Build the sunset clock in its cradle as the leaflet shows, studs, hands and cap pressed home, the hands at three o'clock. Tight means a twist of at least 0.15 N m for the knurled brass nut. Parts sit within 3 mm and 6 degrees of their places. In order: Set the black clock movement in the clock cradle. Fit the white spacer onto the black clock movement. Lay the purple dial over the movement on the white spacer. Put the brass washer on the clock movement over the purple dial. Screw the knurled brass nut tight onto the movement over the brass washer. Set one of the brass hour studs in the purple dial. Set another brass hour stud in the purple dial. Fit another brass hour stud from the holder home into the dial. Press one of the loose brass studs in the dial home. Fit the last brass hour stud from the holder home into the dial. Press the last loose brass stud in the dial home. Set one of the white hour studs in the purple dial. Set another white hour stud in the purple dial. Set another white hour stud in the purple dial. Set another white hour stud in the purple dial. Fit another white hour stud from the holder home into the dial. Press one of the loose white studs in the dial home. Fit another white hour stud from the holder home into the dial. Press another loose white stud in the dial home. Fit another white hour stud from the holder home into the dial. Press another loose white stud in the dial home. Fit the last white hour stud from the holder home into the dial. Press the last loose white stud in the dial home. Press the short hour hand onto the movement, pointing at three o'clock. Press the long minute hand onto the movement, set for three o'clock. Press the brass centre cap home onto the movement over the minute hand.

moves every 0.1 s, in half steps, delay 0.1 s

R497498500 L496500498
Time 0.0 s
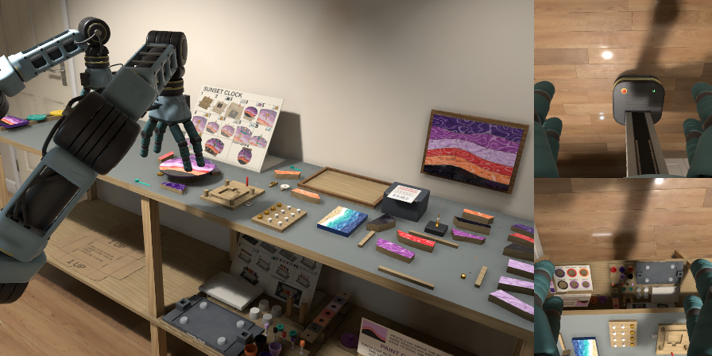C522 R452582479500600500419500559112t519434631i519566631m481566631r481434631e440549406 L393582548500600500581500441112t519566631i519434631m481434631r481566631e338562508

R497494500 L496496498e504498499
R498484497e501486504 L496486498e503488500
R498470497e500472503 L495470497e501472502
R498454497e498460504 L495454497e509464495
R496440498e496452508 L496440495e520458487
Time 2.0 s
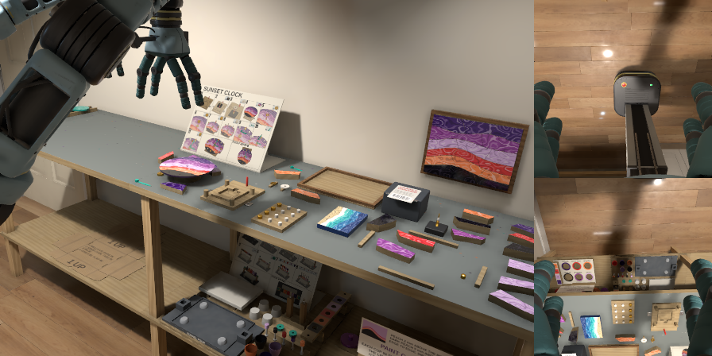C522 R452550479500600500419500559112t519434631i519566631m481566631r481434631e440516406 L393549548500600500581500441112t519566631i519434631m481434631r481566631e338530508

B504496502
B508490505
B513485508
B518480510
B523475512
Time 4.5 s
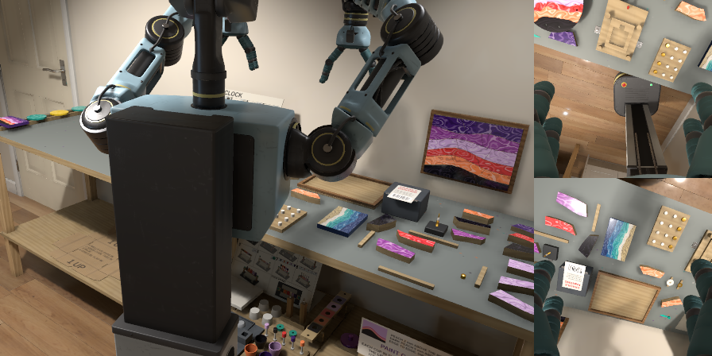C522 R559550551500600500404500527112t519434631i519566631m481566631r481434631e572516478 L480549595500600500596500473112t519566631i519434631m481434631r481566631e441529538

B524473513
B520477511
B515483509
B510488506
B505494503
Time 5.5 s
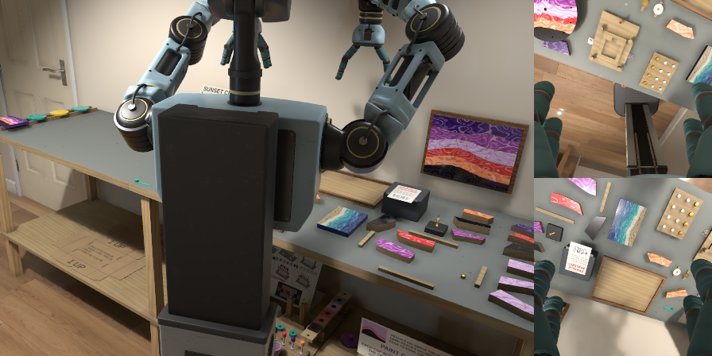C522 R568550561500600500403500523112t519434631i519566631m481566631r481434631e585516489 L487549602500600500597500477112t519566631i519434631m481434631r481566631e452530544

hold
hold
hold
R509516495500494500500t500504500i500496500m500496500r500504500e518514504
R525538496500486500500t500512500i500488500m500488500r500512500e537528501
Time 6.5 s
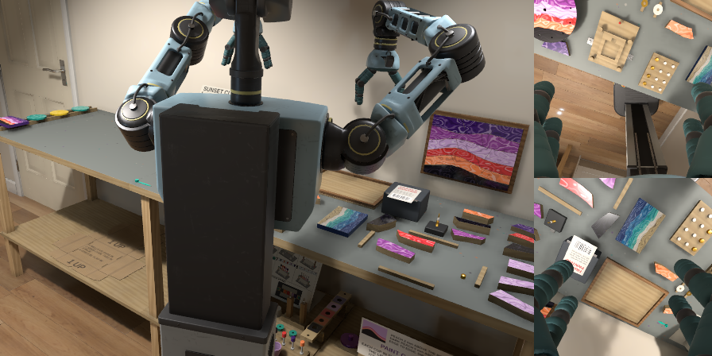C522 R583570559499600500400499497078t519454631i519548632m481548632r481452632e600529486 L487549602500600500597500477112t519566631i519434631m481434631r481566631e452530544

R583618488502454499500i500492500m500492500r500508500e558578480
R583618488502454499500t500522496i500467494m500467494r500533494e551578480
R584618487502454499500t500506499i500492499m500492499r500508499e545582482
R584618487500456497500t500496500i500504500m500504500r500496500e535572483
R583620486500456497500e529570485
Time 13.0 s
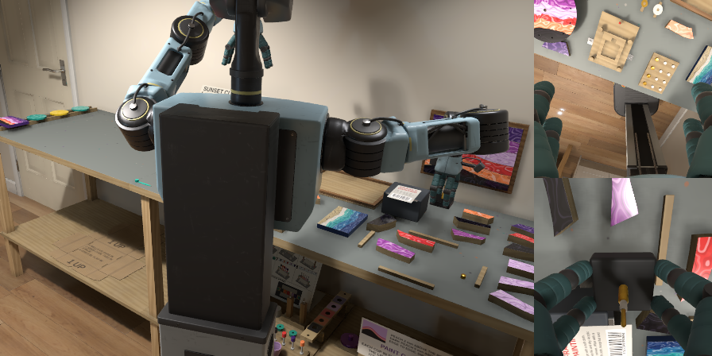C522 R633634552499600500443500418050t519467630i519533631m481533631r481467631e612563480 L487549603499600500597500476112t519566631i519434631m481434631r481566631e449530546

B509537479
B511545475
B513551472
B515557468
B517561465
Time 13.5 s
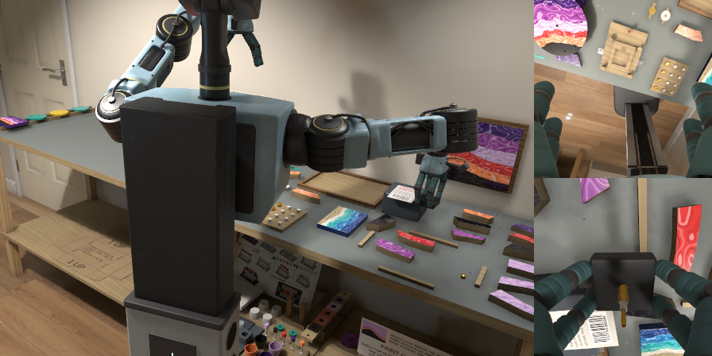C522 R619633551500600500436500423050t519467630i519533631m481533631r481467631e591563480 L478549614500600500595500467112t519566631i519434631m481434631r481566631e435530562

B517564463
B517566463
B518566463
B518564464
B516561465
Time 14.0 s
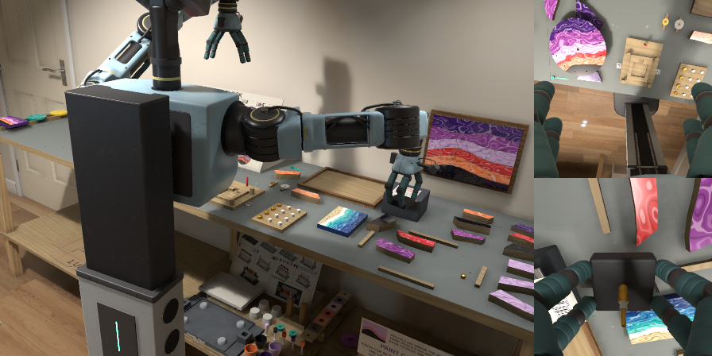C522 R599633550500600500426500433050t519467630i519533631m481533631r481467631e561563484 L468549633500600500589500454112t519566631i519434631m481434631r481566631e419530587

B515558468
B514552471
R498498497 B512545474
B509538478
B507530483
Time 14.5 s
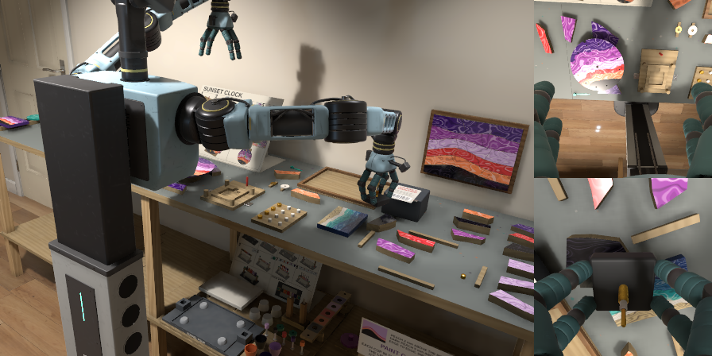C522 R582633552500600500419500442050t519467630i519533631m481533631r481467631e539563489 L462549649500600500583500445112t519566631i519434631m481434631r481566631e408530607

B505520489
B503510494
hold
hold
hold
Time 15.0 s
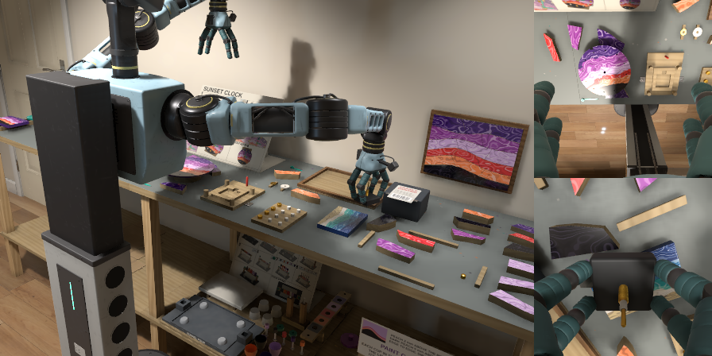C522 R578633552500600500417500444050t519467630i519533631m481533631r481467631e535563491 L461549653500600500582500442112t519566631i519434631m481434631r481566631e406529612

hold
hold
hold
hold
hold
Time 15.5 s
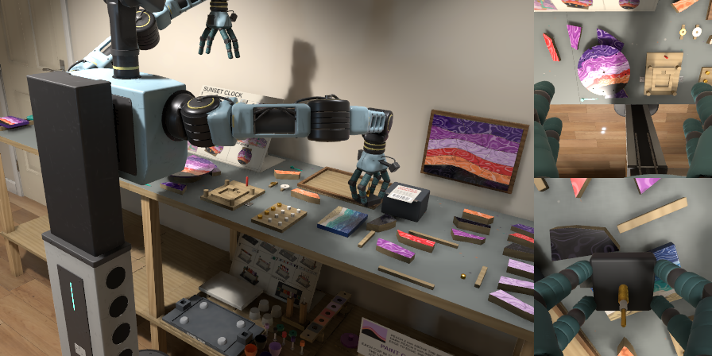C522 R579633552500600500417500444050t519467630i519533631m481533631r481467631e535563491 L461549653500600500582500442112t519566631i519434631m481434631r481566631e406530612

R478500507500498500500
R454502519500496500500
R420506535500492500500
R395508547500490500500
R377512557500488500500
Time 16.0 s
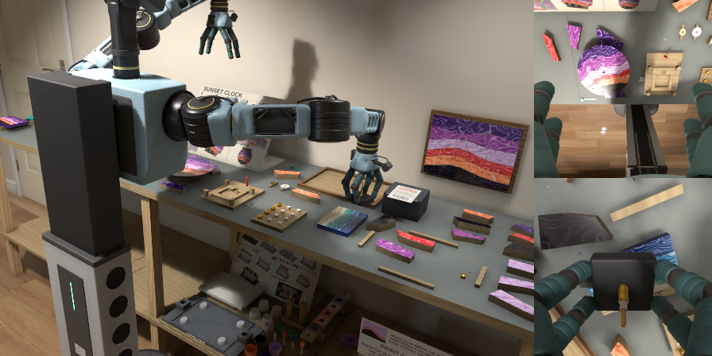C522 R570634556500600500419500442050t519467630i519533631m481533631r481467631e534563490 L461549652500600500582500442112t519566631i519434631m481434631r481566631e406530612

R366512560500486500500
R362514561501486502500e503488536
R360514562501486502500
R359516563500486503500
R359516563500486503500
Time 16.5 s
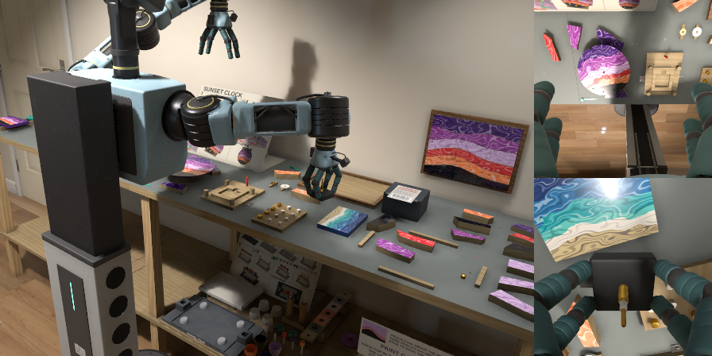C522 R541638570501600500425501434050t519467630i519533631m481533631r481467631e535561498 L461549652500600500582500442112t519566631i519434631m481434631r481566631e407530612

R357516562501486502500
R357514562501486502500
R359514563501486502500e482494603
R359514563501486502500e474496609
R359514563501486502500e464500615
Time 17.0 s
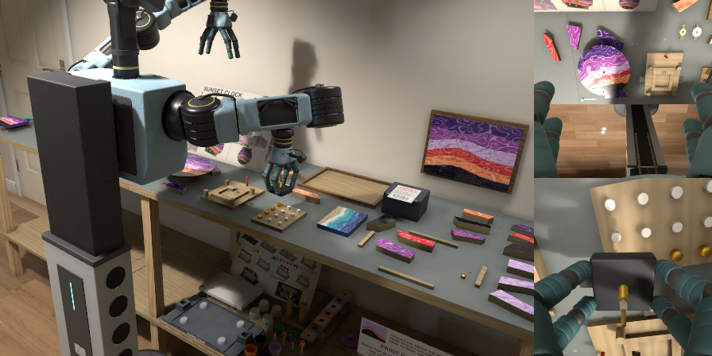C522 R510641584501600500433500426050t519467630i519533631m481533631r481467631e532560518 L461549652500600500582500442112t519566631i519434631m481434631r481566631e407530612

R360514562501486502500e455508614
R366514560501486502500e447512611
R375514555501486502500e444512597
R399512544501490502500
R425508531501492502500
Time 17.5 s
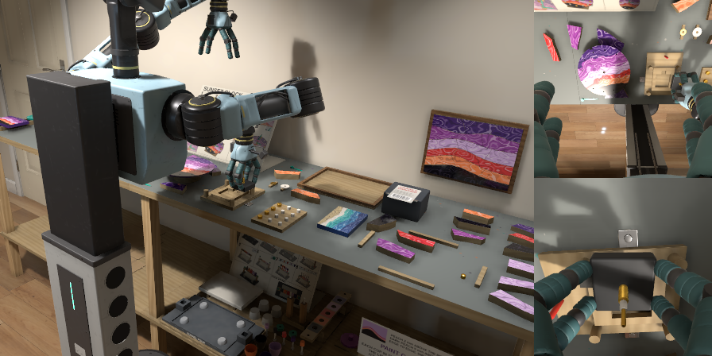C522 R481645597500600500441500419050t519467630i519533631m481533631r481467631e522561541 L461549653500600500582500442112t519566631i519434631m481434631r481566631e407530612

R457502516
R479500506
hold
hold
hold
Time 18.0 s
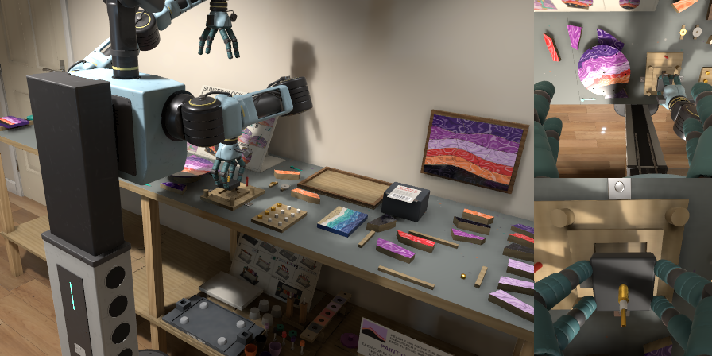C522 R474646601500600500443500418050t519467630i519533631m481533631r481467631e519562545 L461549653500600500582500442112t519566631i519434631m481434631r481566631e407530611

hold
hold
R502500499
hold
R502500499
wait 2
R500502497
R502506499
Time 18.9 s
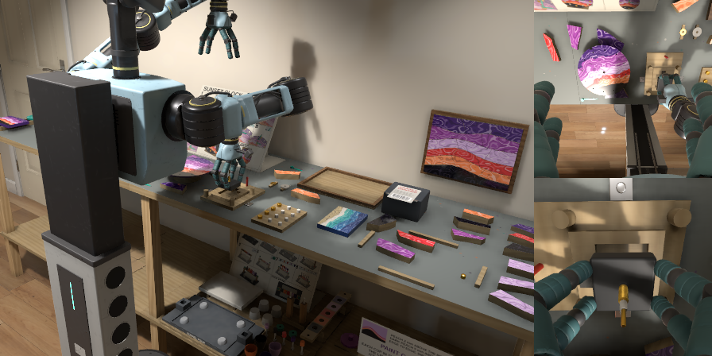C522 R474646601500600500443500418050t519467630i519533631m481533631r481467631e519562545 L461549653500600500582500442112t519566631i519434631m481434631r481566631e407530612

R500510500500498500500
R500512500
R499512498
R499512498
R499512498
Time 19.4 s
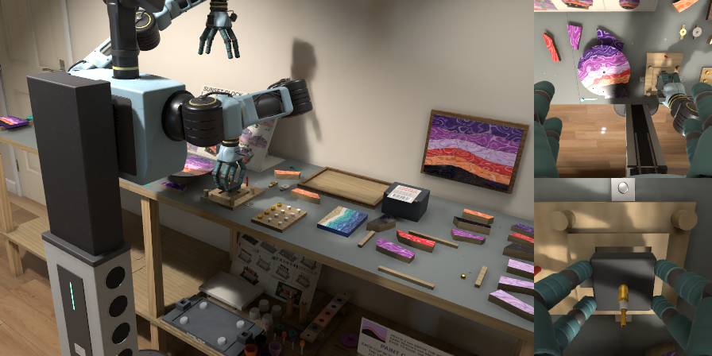C522 R475648601500600500444500417050t519467630i519533631m481533631r481467631e518564545 L461549653500600500582500442112t519566631i519434631m481434631r481566631e407530612

R499512498
R499510498
R499506498
R499504498
hold
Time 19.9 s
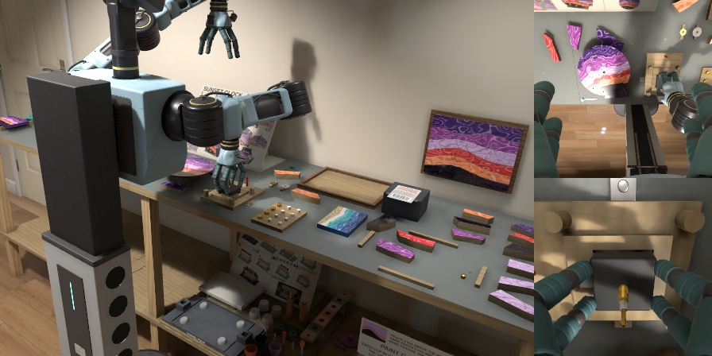C522 R475651601500600500444500417050t519467630i519533631m481533631r481467631e518565546 L461549653500600500582500442112t519566631i519434631m481434631r481566631e407530612

R499502498
hold
R500502497
R500504497
R499506498
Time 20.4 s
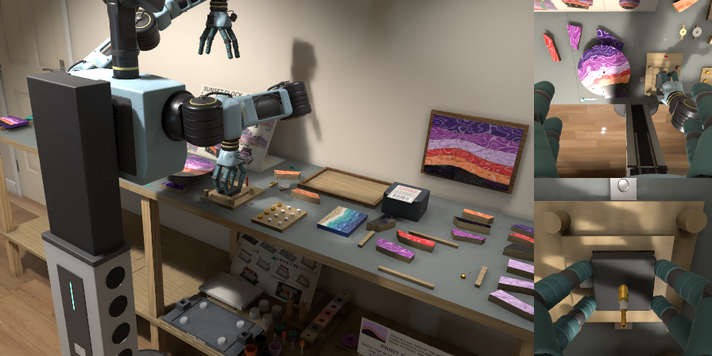C522 R475651601500600500444500417050t519467630i519533631m481533631r481467631e518566546 L461549653500600500582500442112t519566631i519434631m481434631r481566631e407530612

R499506498
R499506498
R499506498
hold
hold
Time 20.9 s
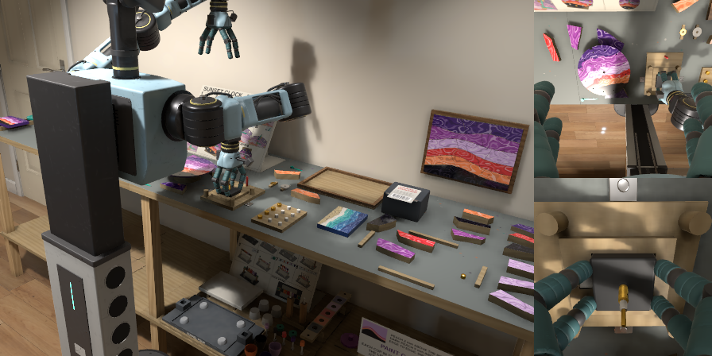C522 R475653601500600500444500417050t519467630i519533631m481533631r481467631e518566546 L461549653500600500582500442112t519566631i519434631m481434631r481566631e407530612

hold
Rt500513497i500479495m500479495r500520495
Rt500505499i500492499m500492499r500508499
Rt500499500i500501500m500501500r500499500
Rt500497500i500503500m500503500r500497500
Rt500495500i500505500m500505500r500495500
Rt500494500i500506500m500506500r500493500
Ri500504500r500495500
Rt500498501m500502500
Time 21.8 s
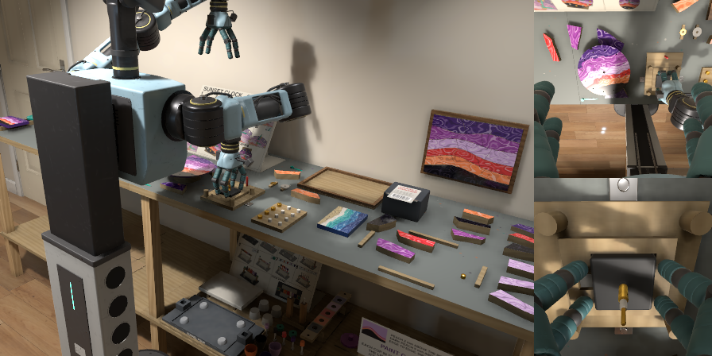C522 R475653601500600500444500417062t519461630i519539631m481539631r481461631e518566546 L461549653500600500582500442112t519566631i519434631m481434631r481566631e407530612

R499498498
R499488498
R499472498
R499454498
R500442497
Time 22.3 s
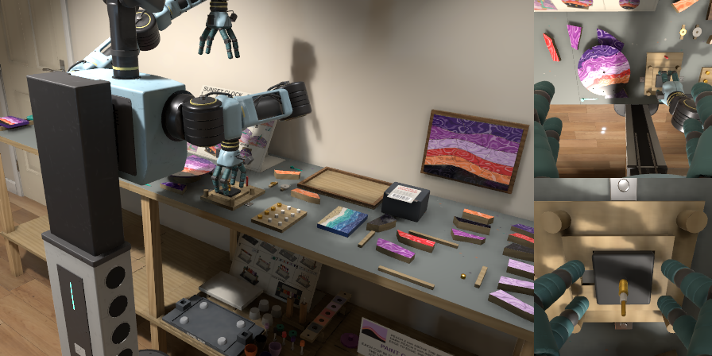C522 R475649601500600500444500417064t519460631i519540631m481540631r481459631e518564545 L461549653500600500582500442112t519566631i519434631m481434631r481566631e407530612

R499444498
R498456497
R499472498
hold
hold
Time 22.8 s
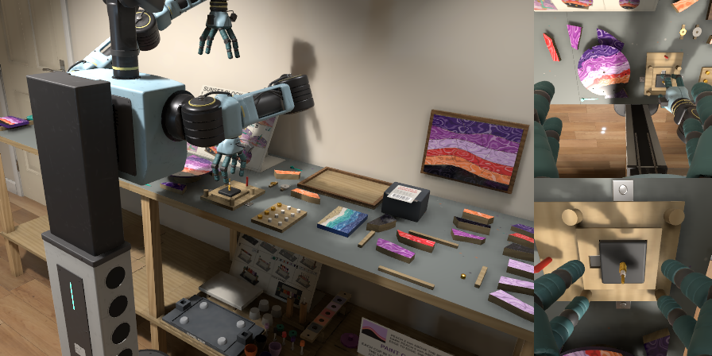C522 R475641601500600500444500417064t519460631i519540631m481540631r481459631e519560544 L461549653500600500582500442112t519566631i519434631m481434631r481566631e407530612

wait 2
Rt500496501i500504501m500503501r500497501
Rt500488502i500511502m500511502r500489502
Rt500480501i500520501m500520501r500481501
Rt500480498i500521499m500522499r500479499
Rt500486498i500516498r500484498
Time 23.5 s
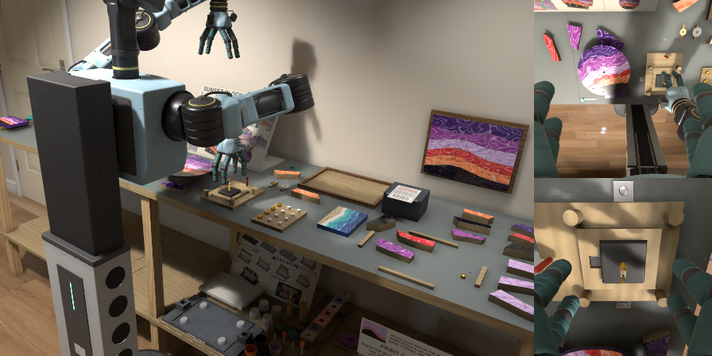C522 R475641601500600500444500417100t519441633i519557633m481557633r481443632e519560544 L461549653500600500582500442112t519566631i519434631m481434631r481566631e407530611

hold
hold
hold
R503486500t500505500i500495500m500495500r500505500
R509474505t500512500i500487500m500488500r500513500
R527472515500502500500t500512500m500488500
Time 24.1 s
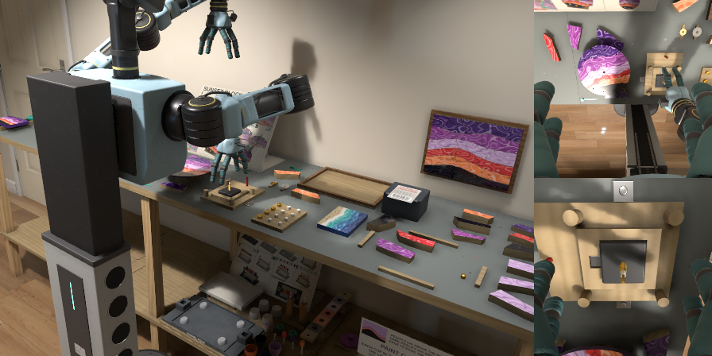C522 R475639601500600500444500417110t519437631i519563631m481563631r481437631e520560543 L461549653500600500582500442112t519566631i519434631m481434631r481566631e407530611

R541478523500506500500t500511500i500488500m500489500r500512500
R541488523503516500500t500511500i500489500m500489500r500512500
R533496520504524502500t500511495i500488494m500489496r500512494
R527502515506530501500t500511490i500488489m500489491r500512489
R528504513506532501500t500517483i500483483m500485485r500517483
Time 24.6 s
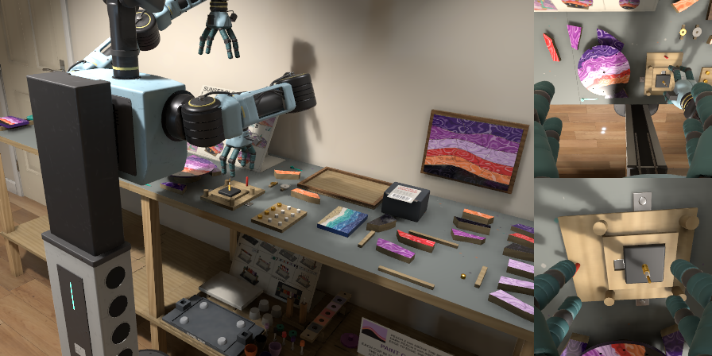C522 R483636606499600501435500424071t519457629i519544629m481545630r481457629e521560541 L461549653500600500582500442112t519566631i519434631m481434631r481566631e407530612

R534506517506534501500t500514485i500485485m500485484r500514485
R539508520507534502500t500511488i500489488m500488487r500511488
R545512525507532502500t500508493i500492492m500491490r500508492
R549514527505532503500t500500499i500500499m500500499r500500499
R549516527504532502500t500502499i500496498m500495498r500504498
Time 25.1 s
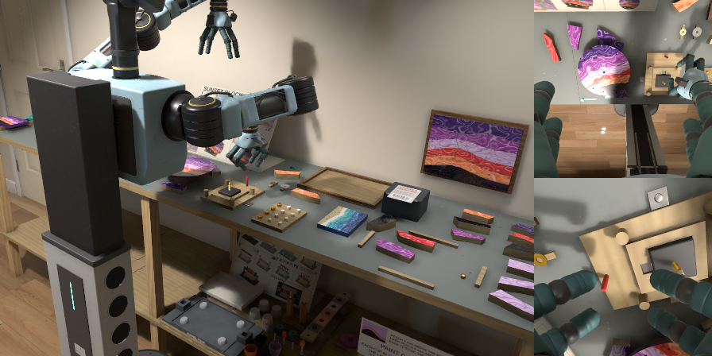C522 R492638611498600506418502443034t519475610i519526611m481526611r481474610e522562540 L461549653500600500582500442112t519566631i519434631m481434631r481566631e407530612

R549516527506534501500t500502499m500497498e498510504
R551514529506532501500i500498498m500498497r500502498e497508505
R551514529507532502500i500498499m500499498r500502499
R551514529507532502500m500499500
R551516526506534501500m500498500
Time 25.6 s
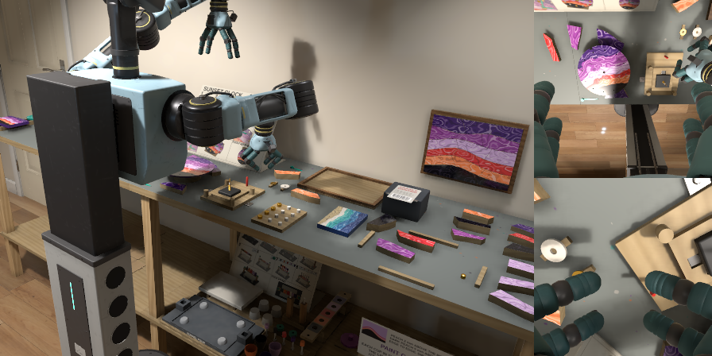C522 R503642618498599510406501465030t519477609i519523609m481524609r481477609e522564541 L461549653500600500582500442112t519566631i519434631m481434631r481566631e406529612

R548514526506534501500
R541514523506534501500
R535512521507532502500
R531510516507532502500
R526510513506532501500
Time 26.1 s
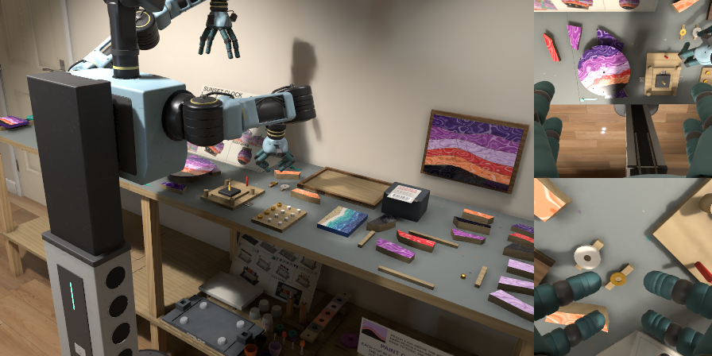C522 R513645624499599514400501490029t519477609i519522609m481522609r481478609e521568543 L461549653500600500582500442112t519566631i519434631m481434631r481566631e406529612

R526510513506532501500
R532520518504522499500
R541532523503512500500
R536538520
R523534513
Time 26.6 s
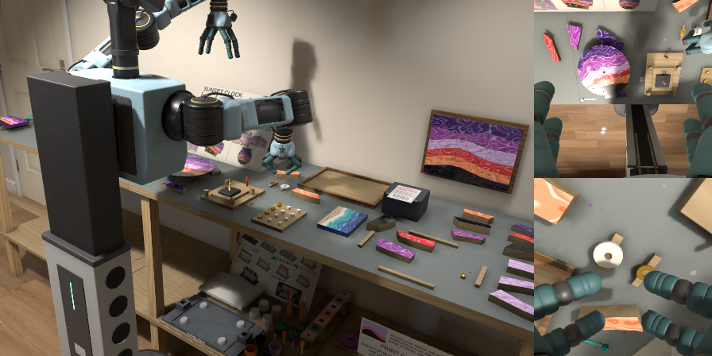C522 R521650628501599517400500508029t519477609i519522609m481522609r481478609e518573546 L461549653500600500582500442112t519566631i519434631m481434631r481566631e406529612

R509520505
hold
hold
hold
hold
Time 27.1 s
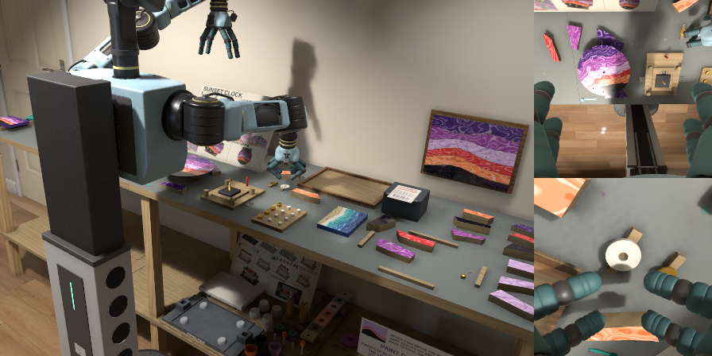C522 R523654629501599517400500508029t519477609i519522609m481522609r481478609e517575547 L461549653500600500582500442112t519566631i519434631m481434631r481566631e406529612

R498512497
R496524495
R496530495
R498526497
R498520497
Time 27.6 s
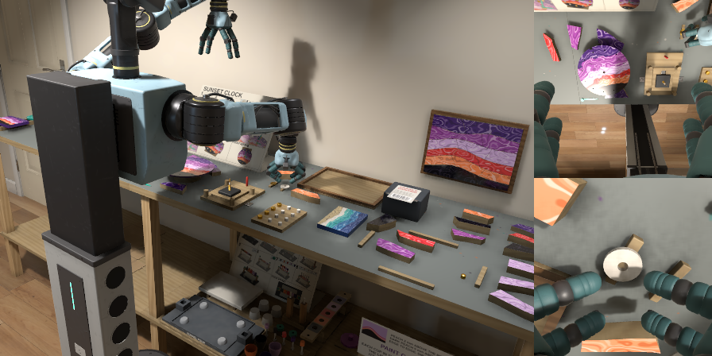C522 R523658629501599517400500508029t519477609i519522609m481522609r481478609e516577548 L461549653500600500582500442112t519566631i519434631m481434631r481566631e406529612

R498516497
hold
hold
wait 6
Rt500505500i500495500m500495500r500505500
hold
